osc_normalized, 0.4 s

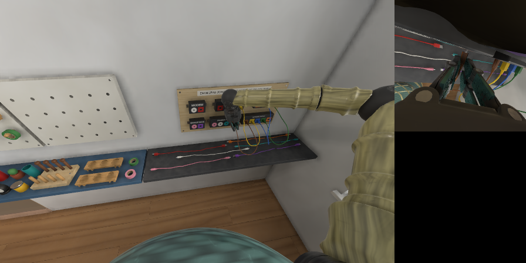R 745 -326 927, 18 -33 -93, 2 -94 34, 12. Base. Camera 134 -12 1433, 76 -10 -65, -13 -99 0

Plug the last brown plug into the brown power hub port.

[0.057, 0.015, 0.014, 0.000, 0.000, 0.000, 1.00, 0.000, 0.000, 0.000]
